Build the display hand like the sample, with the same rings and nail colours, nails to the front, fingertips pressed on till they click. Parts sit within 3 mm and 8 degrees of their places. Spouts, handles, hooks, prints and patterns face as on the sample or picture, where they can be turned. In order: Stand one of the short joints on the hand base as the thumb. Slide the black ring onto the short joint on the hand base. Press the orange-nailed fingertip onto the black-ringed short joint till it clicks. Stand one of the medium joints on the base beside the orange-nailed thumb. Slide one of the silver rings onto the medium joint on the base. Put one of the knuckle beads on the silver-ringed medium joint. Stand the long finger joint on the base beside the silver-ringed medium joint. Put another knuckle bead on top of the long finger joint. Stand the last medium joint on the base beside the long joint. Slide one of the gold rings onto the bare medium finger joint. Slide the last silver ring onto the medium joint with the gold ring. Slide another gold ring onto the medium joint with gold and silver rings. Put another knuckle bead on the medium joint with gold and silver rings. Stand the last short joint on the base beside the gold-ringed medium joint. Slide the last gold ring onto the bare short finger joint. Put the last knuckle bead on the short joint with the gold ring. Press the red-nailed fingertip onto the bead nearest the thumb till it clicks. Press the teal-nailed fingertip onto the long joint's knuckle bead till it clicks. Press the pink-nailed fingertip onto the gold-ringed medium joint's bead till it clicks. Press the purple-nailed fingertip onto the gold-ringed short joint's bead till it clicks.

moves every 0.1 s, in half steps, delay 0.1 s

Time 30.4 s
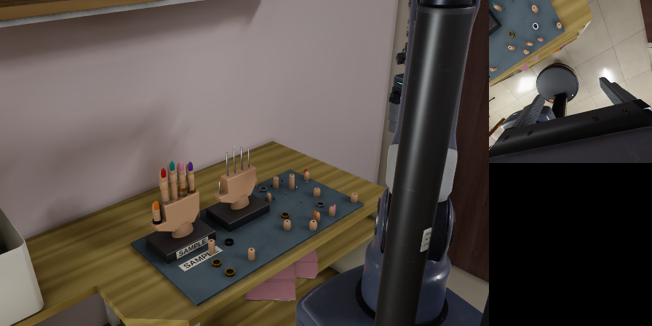C527 R599610510500600499587500549110e575523430

B527450545
B523456540
B520462535
B516470528
B512477520
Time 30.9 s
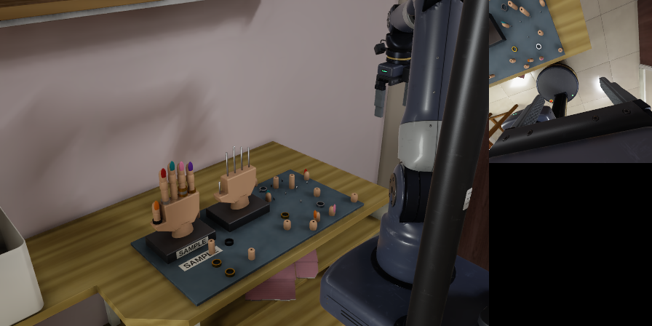C527 R595610536500600499578500562110e585523455

B508485513
B503494506
hold
hold
hold
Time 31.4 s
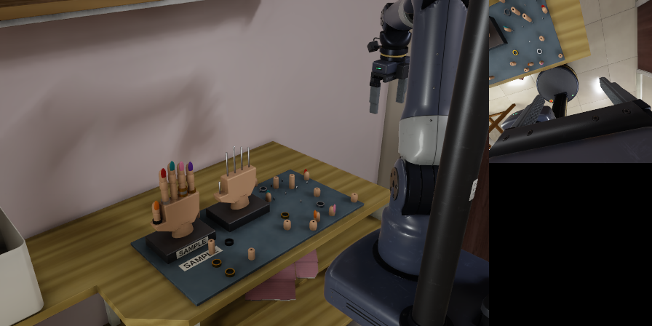C527 R593610541500600499576500565110e586523461

hold
R486500490500498500500
R470502480500496500460
R451514467500492500460
R435530456500490500460
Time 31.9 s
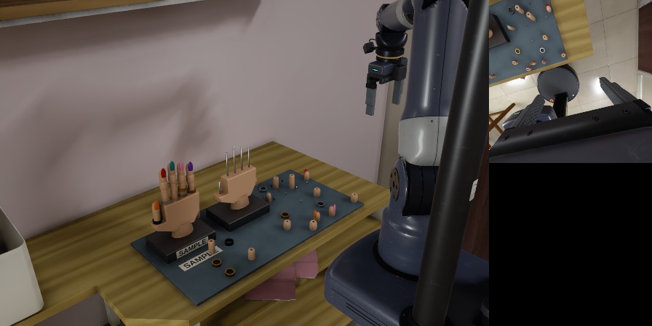C527 R589611538500600500575500566105e585523459

R424542451500488500460
R420548448500488500460
R420550448499488502460
R422550449499488502460
R424550449500488500467
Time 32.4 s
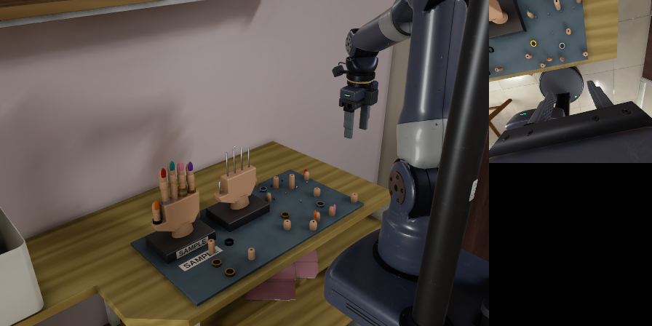C527 R568623524501600499567500574060e582522453

R424552449499488502500
R422554449499488502500
R422554451499488502500
R424554451499488502500
R426554452499488502500
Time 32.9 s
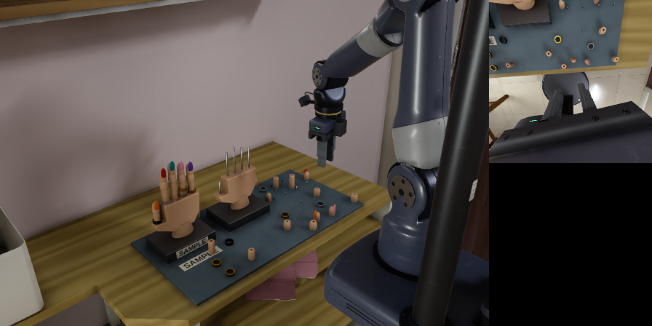C527 R547638510501600500558500582032e577522454

R424554451499488502500
R422554449499488502500
R424554451499486502500
R424556451499486502500
R424558451499488502500
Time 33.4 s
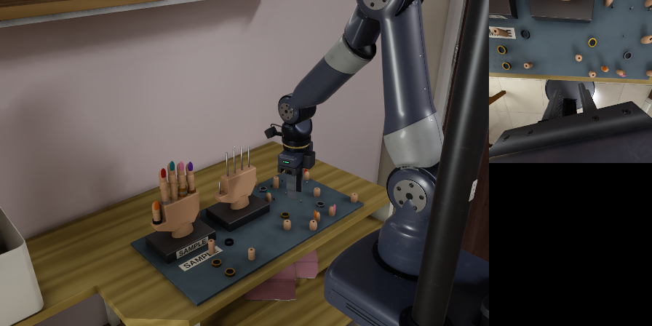C527 R526653497501600500547500588032e564525461

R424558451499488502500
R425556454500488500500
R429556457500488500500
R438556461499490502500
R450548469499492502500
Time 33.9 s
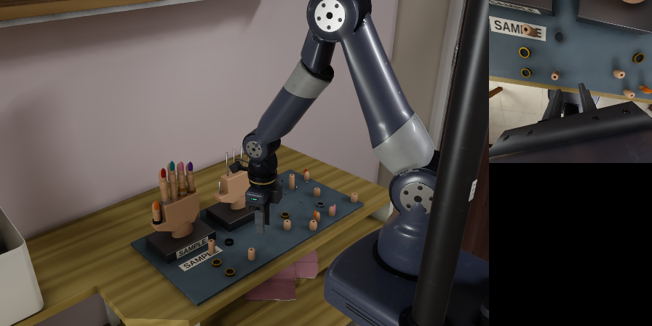C527 R506669483501600500537499593032e543534464

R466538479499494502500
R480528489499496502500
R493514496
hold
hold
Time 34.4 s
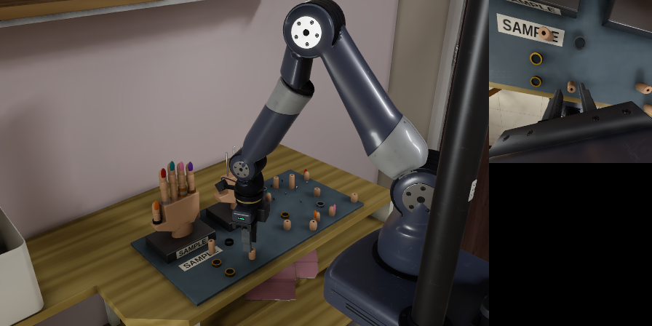C527 R499677479500600500533500594032e532541464

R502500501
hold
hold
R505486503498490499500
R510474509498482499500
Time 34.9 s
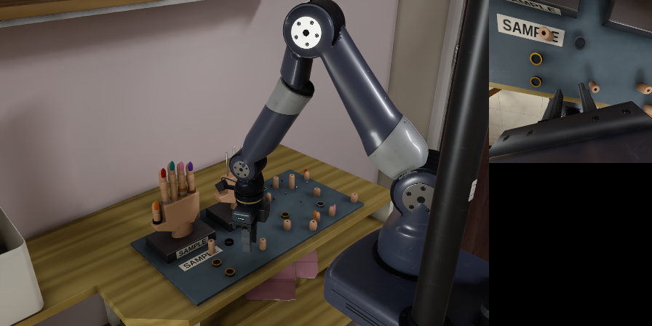C527 R499677479500600500532500595032e532541464

R521476522500476500500
R530486535500472500500
R534500538500472500500
R530512535502472501500
R521520522502476501500
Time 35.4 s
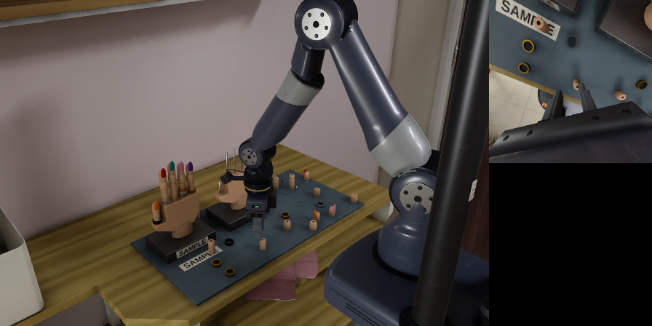C527 R506674487500600499509501600032e538538467

R512520511500484500500
R505512503
R501504502500498500500
hold
hold
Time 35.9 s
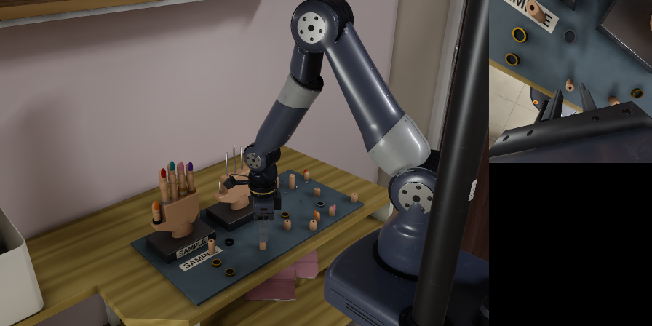C527 R508677489500600499498501600032e536541471

hold
hold
R502498499
R502496499
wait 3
R500516500
R500530500500500500494
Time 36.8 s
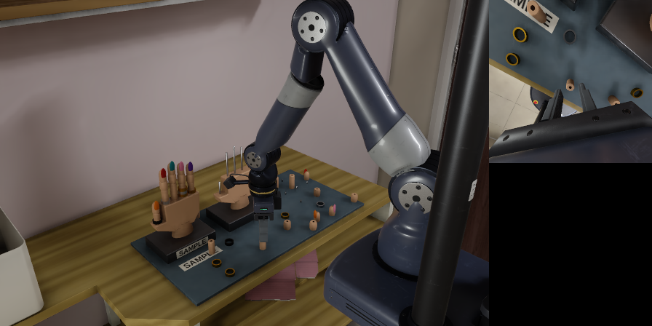C527 R508677489500600500498500600032e537540471

R500532500
R500524500
R502514499
hold
hold
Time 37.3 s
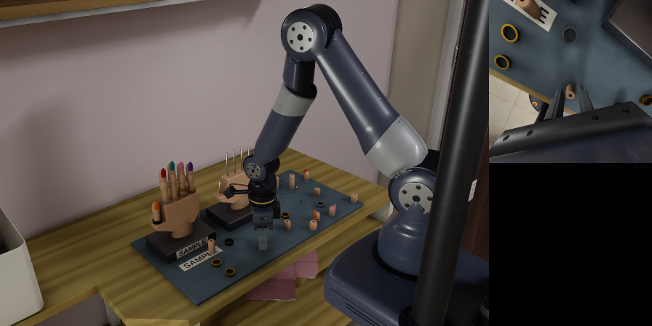C527 R507684489501600499498501600026e532545474

R502498501502500501474
hold
R502498499500500500500
hold
R502496501
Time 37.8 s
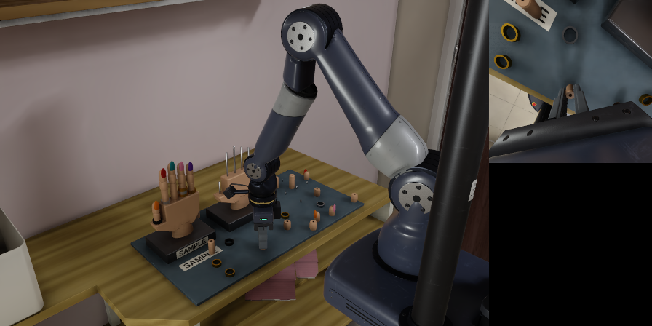C527 R507684489500600500498500600015e532545473

R502480501
R499460502500498500500
R489436512500486500500
R477420527500472500500
R466418543500466500500
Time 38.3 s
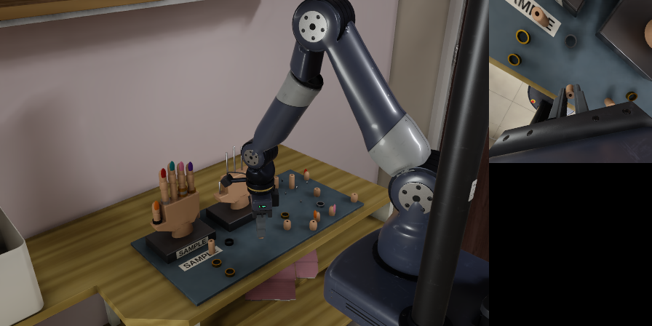C527 R506675490500600500494500600015e537540470

R455424553500464500500
R448428557500464500500
R445432560500464500500
R444436564500464500500
R444442564500464500500
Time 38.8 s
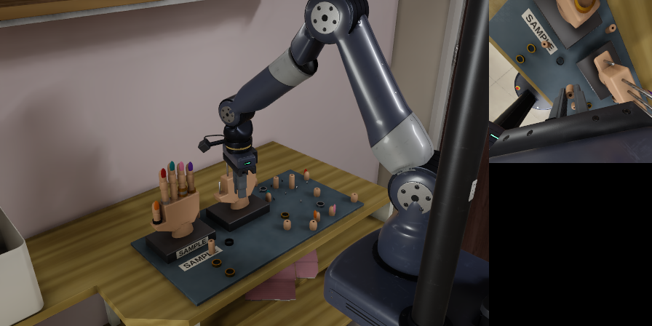C527 R492653506501600500458501591015e543536469

R450452559502468501500
R456464551502472501500
R468484537500480500500
R479502524499486502500
R491504510
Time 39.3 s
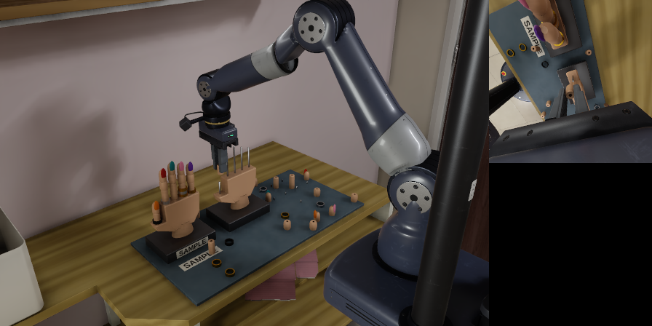C527 R479644520501600500436501577015e538542475

R499500504
hold
hold
R503518497
R503536495
R503534497
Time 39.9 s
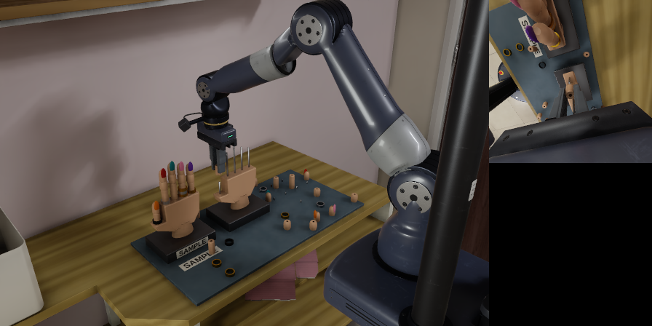C527 R479645521500600500435500576015e537543476

R502526499
R502536501
R502550501
R502540501
R502520499
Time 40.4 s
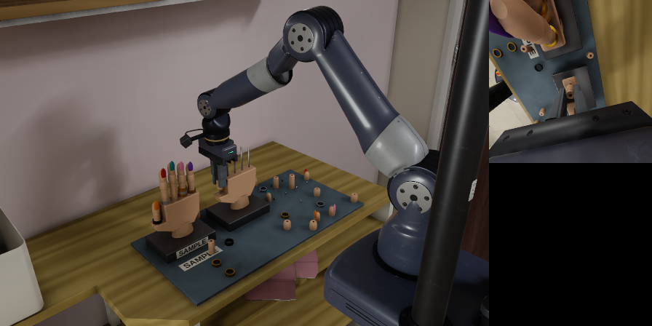C527 R479657520500600500435500576015e533547479

R502506499
hold
hold
R502500499500500500510
hold
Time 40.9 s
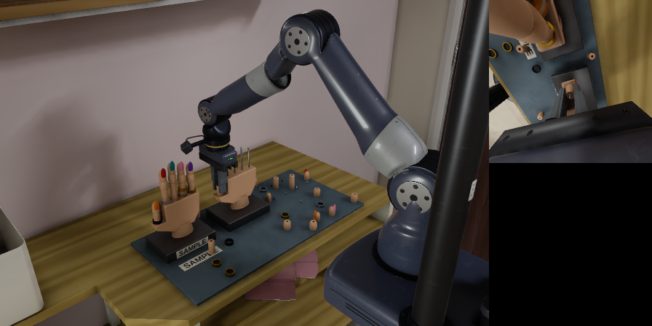C527 R479660520500600500435500576015e532549480

hold
R502498501
R502488501
R502472501
R504452493500502500500
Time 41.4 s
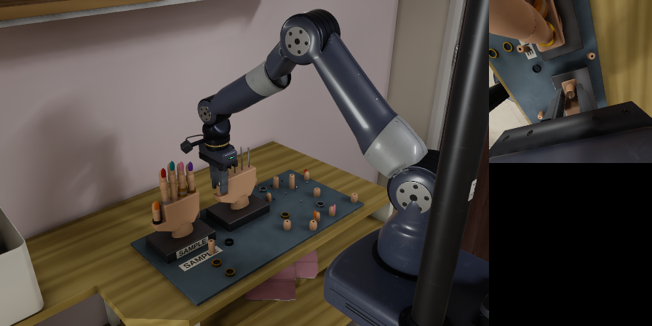C527 R479659520500600500435500576025e532548480

R507436479500506500500
R513452456500508500514
R520494431500508500500
R522536423500508500500
R519560428500508500500
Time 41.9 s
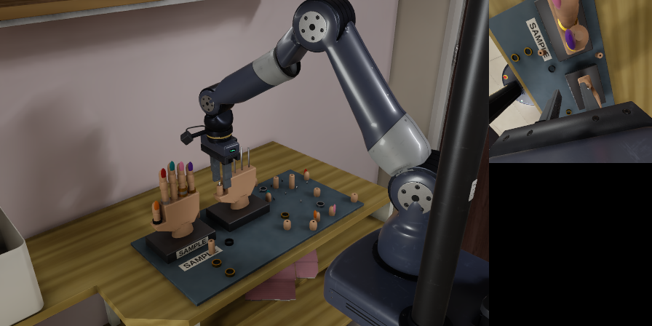C527 R482651509500600500439500579039e538540472

R516574440500510500500
R513584456500510500500
R509584471500508500500
R506576483498506499500
R504558491498506499500
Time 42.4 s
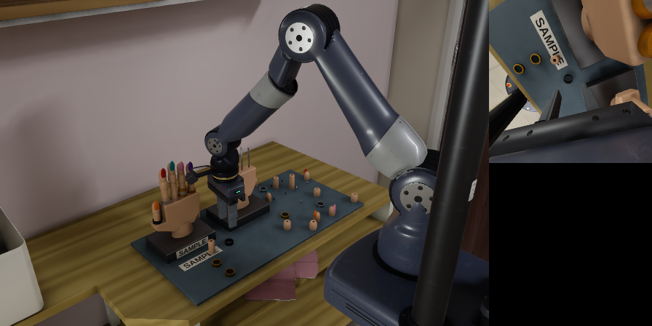C527 R485672496501600500446500584039e531545470

R502542499
R502526501501502502500
R502510501
R502500499500500500500
hold
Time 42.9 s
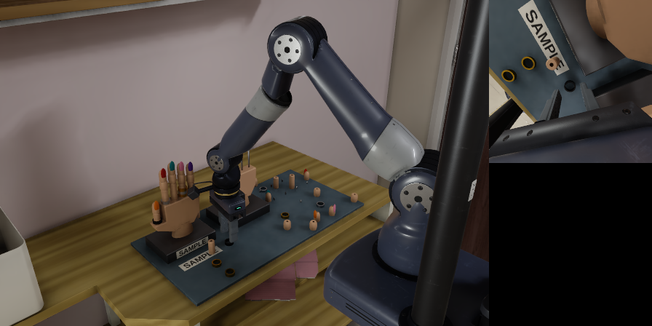C527 R485681495500600500448500586039e525551473

hold
R502510501
R502520499500500500493
R502522499
R502518499
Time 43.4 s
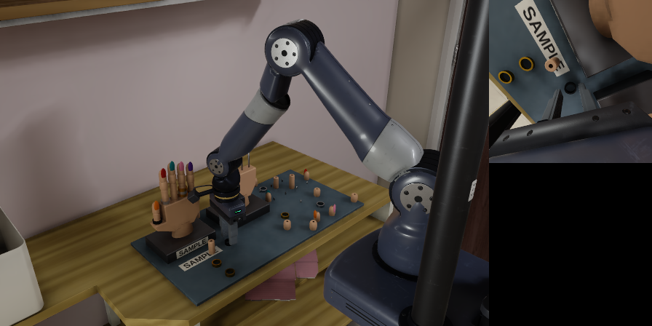C527 R485684495501600500448501585032e524552474

R502510501
hold
hold
R502498499500500500468
hold
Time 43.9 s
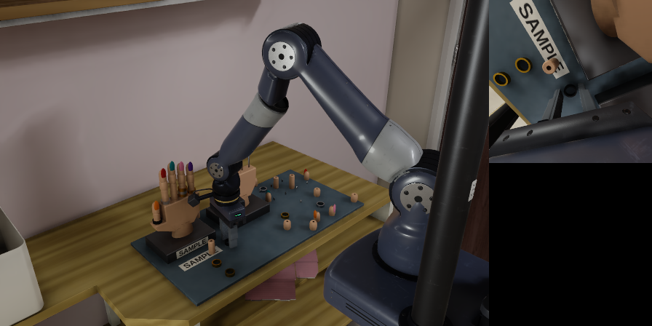C527 R485686495501600500448500585032e523554474

hold
hold
R502496501
R502480501501500502500
R501460502
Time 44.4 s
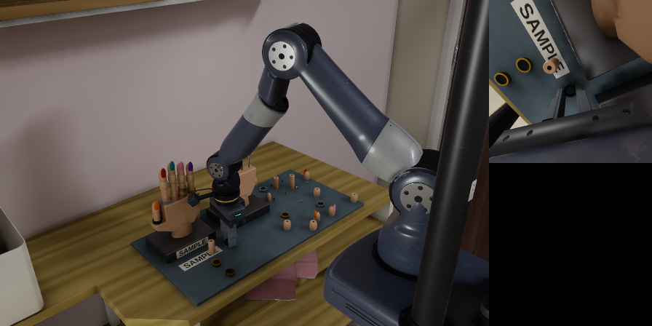C527 R485685495501600500448500585022e523554474

R500434506505496505500
R496414514509490506500
R495402526511488507500
R492402539512490509500
R489414557512490509500
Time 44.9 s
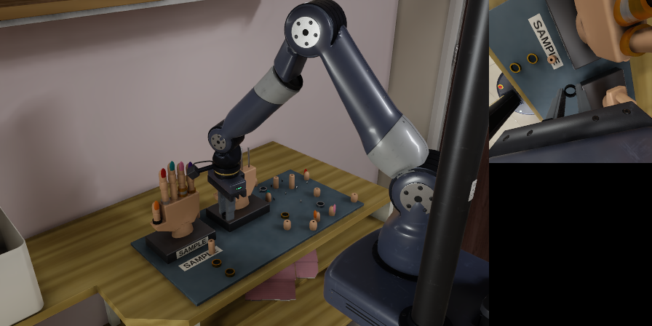C527 R484664500495600507443491582022e533542469

R486426571513488507500
R485446575511490507500
R487464567509492506500
R490488547507494504500
R495508528505496503500
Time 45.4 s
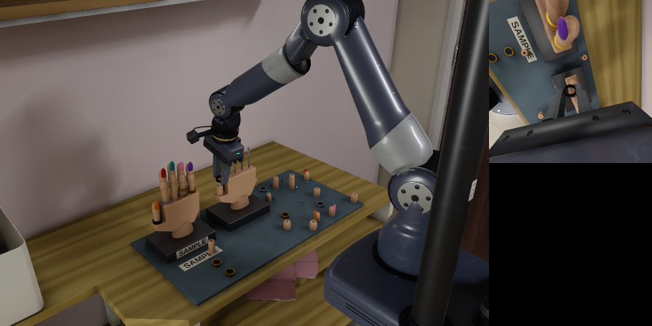C527 R480649518487598515437480575022e541537470

R499510512
hold
hold
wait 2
R502512499512502509500
R502524499522502518500
